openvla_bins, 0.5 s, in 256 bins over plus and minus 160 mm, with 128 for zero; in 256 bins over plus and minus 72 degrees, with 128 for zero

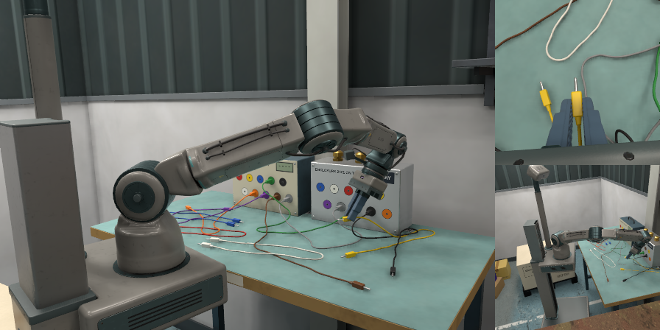R 283 138 1169, -46 89 6, -20 -17 96, 11. Base. Camera 450, -4 -98 -18

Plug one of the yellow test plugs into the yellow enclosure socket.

141 78 138 130 181 138 0 128 128 128
